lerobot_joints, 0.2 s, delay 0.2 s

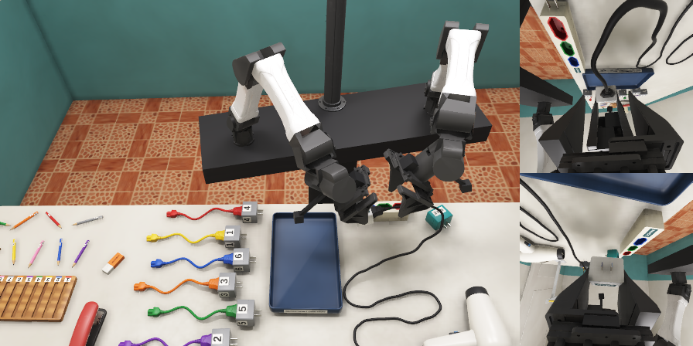R joints 21 26 93 36 47 -53, 449 -52 122, 5 75 -65, -100 8 2, 50. L joints 25 33 72 56 52 -60, 456 33 155, -2 -67 -74, 100 -4 0, 75. Camera 1106 -318 1028, -68 4 -73, 14 99 -8
{"right_j1.pos": 21.1, "right_j2.pos": 25.8, "right_j3.pos": 92.8, "right_j4.pos": 35.5, "right_j5.pos": 46.7, "right_j6.pos": -53.4, "right_grip.pos": 66, "left_j1.pos": 25.0, "left_j2.pos": 32.6, "left_j3.pos": 71.7, "left_j4.pos": 56.1, "left_j5.pos": 51.8, "left_j6.pos": -60.4, "left_grip.pos": 100}

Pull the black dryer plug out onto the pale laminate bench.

{"right_j1.pos": 21.1, "right_j2.pos": 25.8, "right_j3.pos": 92.8, "right_j4.pos": 35.5, "right_j5.pos": 46.7, "right_j6.pos": -53.4, "right_grip.pos": 53, "left_j1.pos": 27.0, "left_j2.pos": 35.5, "left_j3.pos": 71.1, "left_j4.pos": 54.2, "left_j5.pos": 51.8, "left_j6.pos": -59.0, "left_grip.pos": 100}
